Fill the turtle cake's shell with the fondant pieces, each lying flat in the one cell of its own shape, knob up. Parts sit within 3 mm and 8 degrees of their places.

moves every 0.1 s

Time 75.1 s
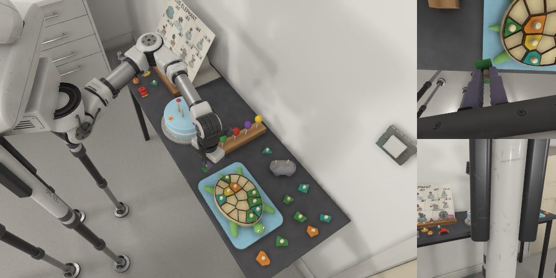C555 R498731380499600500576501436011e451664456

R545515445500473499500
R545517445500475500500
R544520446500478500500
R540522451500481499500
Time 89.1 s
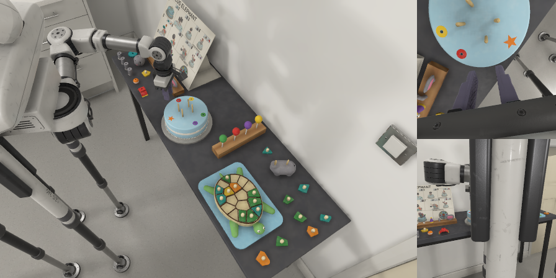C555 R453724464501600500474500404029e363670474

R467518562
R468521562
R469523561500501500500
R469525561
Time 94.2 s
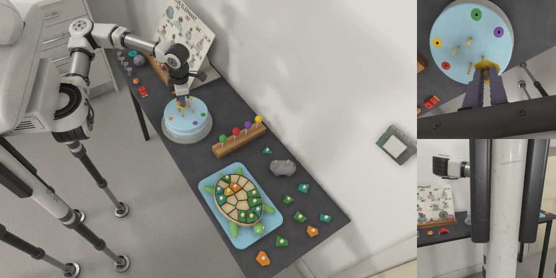C555 R472719443499600500525500403011e389663477

R540509439500487500500
R540511440500488499500
R540514441499488499500
R540515441499488500500
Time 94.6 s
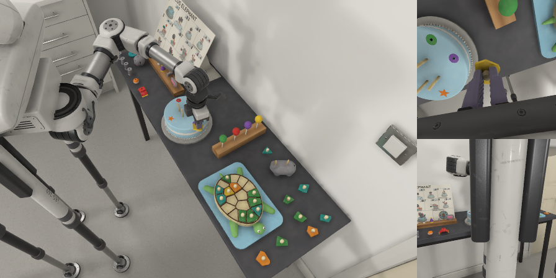C555 R488723419500600500541500409011e417661473

R540517442500488500500e567508474
R540518442500489500500
R541519443500490499500
R541521444500490499500
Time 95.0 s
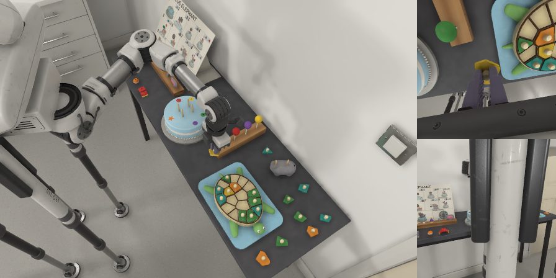C555 R505730395499600500554501416011e444664461

R541522445500491499500
R540524446499492499500
R538525450499493499500
R533524457500494499500
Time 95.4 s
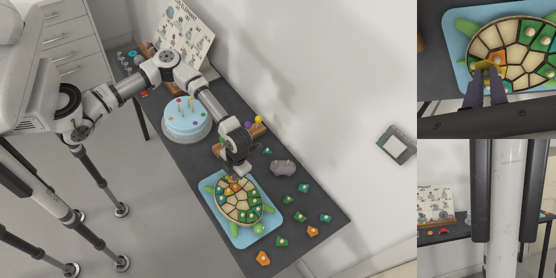C555 R521740374500600500564500423011e464669442

R525521469500496500500
R516517481
R509510492500499499500
hold
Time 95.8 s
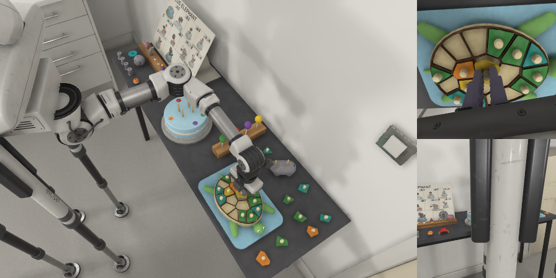C555 R528746364500600500567500425011e471674432

hold
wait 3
R500500501
hold
hold
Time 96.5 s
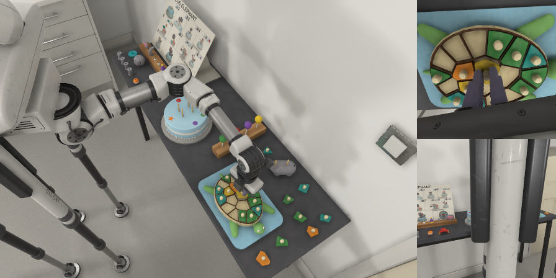C555 R528746364500600500567500426011e471674432

hold
R499505500
R499510500500499500500
R499512501
R500509500500500500510
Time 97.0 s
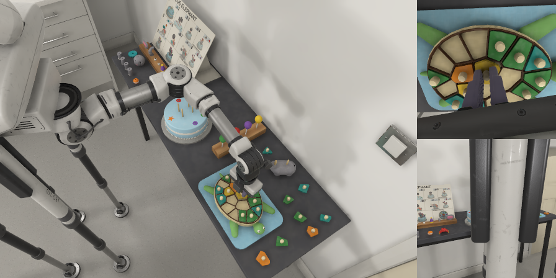C555 R528749365500600500567500426011e471675432

R500505500500500500509
hold
hold
hold
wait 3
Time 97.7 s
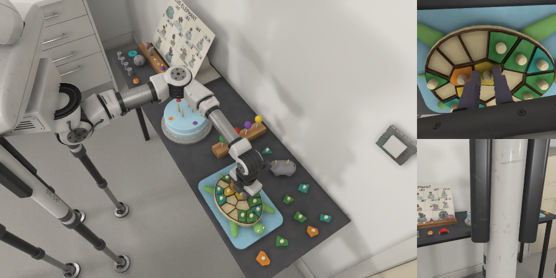C555 R528751365500600500567500426020e471676432

R500492500
R500484500500499500500
R500480500500493500500
R500482500500486500500
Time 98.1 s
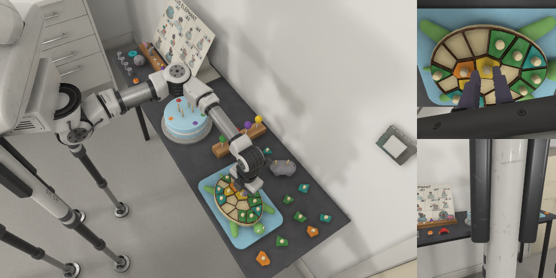C555 R528745365500600500572500430020e471673432

R500484500500481500500
R500486500500480500500
R500490500500483501500e499497501
R500494500500488501500e500500500
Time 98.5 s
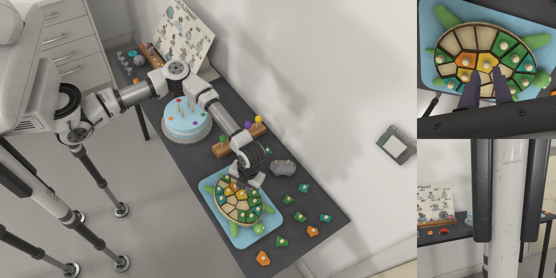C555 R528740365500600500587500451020e470670433

R500498500500494500500
hold
hold
hold
B501497500
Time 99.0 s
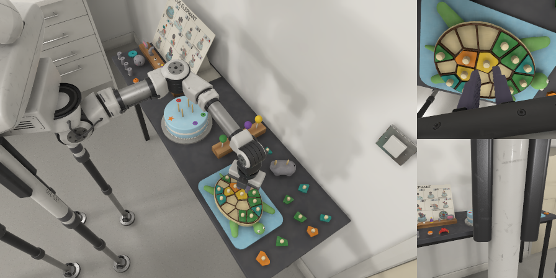C555 R528739365500600500588500453020e470670433

B504492500
B507486500
B510480500
B512475500
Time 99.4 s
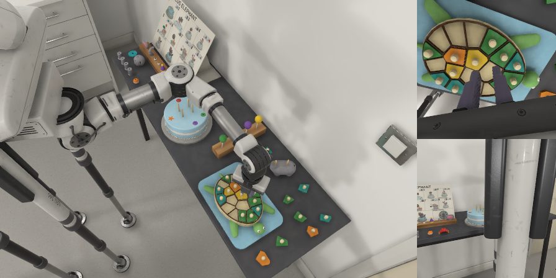C555 R532739359500600500588500453020e473670428

B515470500
B517466501
B519462501
B521459501
